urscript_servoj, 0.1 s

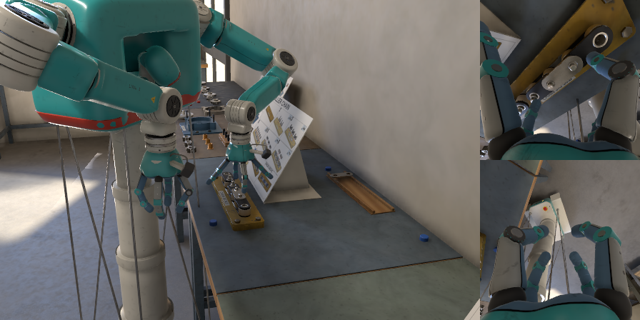R joints 73 64 -98 134 68 -67 -116, 293 -239 201, -1 0 -100, -90 -43 1, 44, tips 0 -29 123, 29 0 123, 0 29 123, -29 0 123. L joints 47 46 -90 124 -133 76 45, 244 182 90, -2 0 -100, 66 -75 -1, 90, tips 0 52 123, 95 0 110, 0 -52 123, -94 0 111. Torso joints 667. Base. Camera 813 -889 597, -44 83 -34, 88 47 -1
servoj([1.2783, 1.1094, -1.7166, 2.3302, 1.1885, -1.1618, -2.0283]) # right
rq_move(165) # right
set_thumb([0.000, -0.029, 0.123]) # right
set_index([0.029, 0.000, 0.123]) # right
set_middle([0.000, 0.029, 0.123]) # right
set_ring([-0.029, 0.000, 0.123]) # right
servoj([0.8247, 0.8040, -1.5766, 2.1640, -2.3235, 1.3261, 0.7847]) # left
rq_move(72) # left
set_thumb([0.000, 0.052, 0.123]) # left
set_index([0.095, 0.000, 0.110]) # left
set_middle([0.000, -0.052, 0.123]) # left
set_ring([-0.094, 0.000, 0.111]) # left
set_torso([0.667])
set_base([0.000, 0.000, 0.0000])

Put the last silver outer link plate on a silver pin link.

set_index([0.028, 0.000, 0.123]) # right
servoj([0.8888, 0.8126, -1.5657, 2.0649, -2.2302, 1.2630, 0.5948]) # left
rq_move(69) # left
set_index([0.097, 0.000, 0.108]) # left
set_ring([-0.097, 0.000, 0.108]) # left
set_base([0.000, 0.000, 0.0001])
